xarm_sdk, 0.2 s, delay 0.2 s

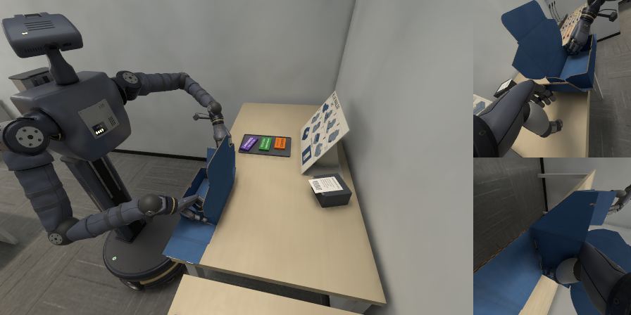R 557 -87 27, 79 -3 -61, -8 98 -16, 0, tips 16 40 124, 22 54 125, 5 51 124, -12 51 120, -27 53 108. L 486 255 93, 5 -19 -98, -65 74 -18, 42, tips 15 -18 124, 21 -75 126, 4 -75 125, -13 -75 122, -28 -78 110. Base. Camera 879 -510 721, -29 73 -62, 94 33 -6
right.set_servo_cartesian([556.6, -87.0, 27.4, -165.5, 51.2, -163.9])
right.set_gripper_position(0)
right.move_thumb(16.1, 40.4, 124.4)
right.move_index(21.8, 54.1, 125.1)
right.move_middle(4.9, 51.1, 124.5)
right.move_ring(-11.9, 50.7, 120.0)
right.move_little(-27.0, 53.0, 108.5)
left.set_servo_cartesian([486.1, 255.1, 92.7, -169.9, -4.8, -139.8])
left.set_gripper_position(368)
left.move_thumb(15.0, -18.4, 124.1)
left.move_index(21.1, -75.1, 125.5)
left.move_middle(4.0, -74.9, 125.0)
left.move_ring(-12.7, -75.2, 121.8)
left.move_little(-27.7, -77.6, 109.5)
base.move(0.0, 0.0, 0.0)

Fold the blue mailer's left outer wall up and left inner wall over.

right.set_servo_cartesian([556.7, -86.8, 22.9, -164.4, 50.9, -163.0])
right.move_thumb(15.4, 63.0, 115.0)
right.move_index(20.1, 39.6, 118.7)
right.move_middle(4.2, 46.1, 121.8)
right.move_ring(-12.2, 51.0, 120.0)
right.move_little(-26.2, 52.9, 108.6)
left.set_servo_cartesian([487.4, 253.9, 94.0, -170.1, -3.8, -141.1])
left.set_gripper_position(371)
left.move_thumb(15.0, -19.0, 124.6)
left.move_index(21.2, -75.4, 125.5)
left.move_middle(4.0, -74.2, 125.2)
left.move_ring(-12.6, -75.9, 122.1)
left.move_little(-27.7, -77.0, 109.4)
base.move(0.1, 0.0, 0.0)
